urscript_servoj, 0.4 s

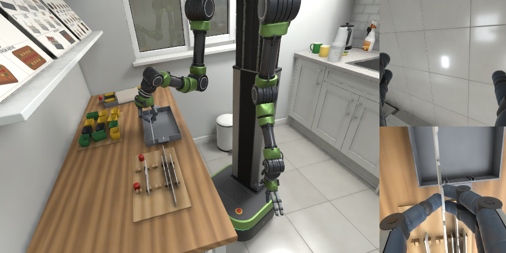R joints -13 5 114 -25 -92 -152, 502 -177 1016, -10 -7 -99, -91 41 6, 0, tips 0 -7 144, 12 7 146, -12 6 146. L joints 55 -14 56 0 -52 0, 196 383 596, 29 41 -87, -50 -71 -50, 126, tips 0 75 145, 12 -74 147, -12 -74 147. Torso joints 736. Base. Camera 882 720 1539, -48 -70 -53, -78 62 -10
servoj([-0.2304, 0.0920, 1.9924, -0.4416, -1.5975, -2.6513]) # right
rq_move(255) # right
set_thumb([0.000, -0.007, 0.144]) # right
set_index([0.012, 0.007, 0.146]) # right
set_middle([-0.012, 0.006, 0.146]) # right
servoj([0.9514, -0.2412, 0.9733, 0.0015, -0.9050, 0.0076]) # left
rq_move(0) # left
set_thumb([0.000, 0.075, 0.145]) # left
set_index([0.012, -0.074, 0.147]) # left
set_middle([-0.012, -0.074, 0.147]) # left
set_torso([0.736])
set_base([0.000, 0.000, 0.0000])

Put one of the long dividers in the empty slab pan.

servoj([-0.0060, -0.0685, 2.1312, -0.3650, -1.5413, -2.8492]) # right
set_thumb([0.000, 0.014, 0.132]) # right
set_index([0.012, -0.012, 0.137]) # right
set_middle([-0.012, -0.012, 0.137]) # right
servoj([0.9495, -0.2405, 0.9724, 0.0012, -0.9052, 0.0098]) # left
set_base([0.000, 0.000, 0.0001])
